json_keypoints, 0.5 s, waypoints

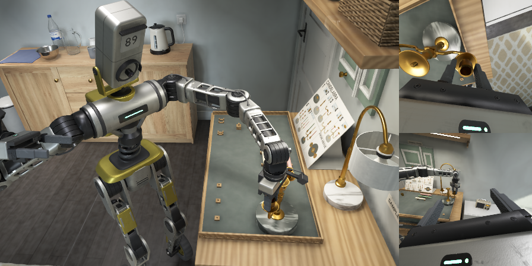R 260 -298 521, 69 72 -7, 69 -63 36, 110. L 601 189 212, 1 0 -100, 23 -97 0, 41. Base. Camera 991 -391 983, -64 50 -58, 64 76 -6
{"right": {"points": [176.9, -383.7, 529.5, 215.4, -256.6, 498.1, 305.0, -338.8, 544.2]}, "left": {"points": [600.2, 189.5, 331.8, 607.8, 159.4, 211.9, 593.9, 218.9, 211.7]}, "base": [0.0, 0.0, 0.000]}

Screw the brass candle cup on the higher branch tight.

{"left": {"points": [600.6, 190.2, 331.2, 630.8, 182.8, 211.3, 571.2, 195.8, 211.0]}}
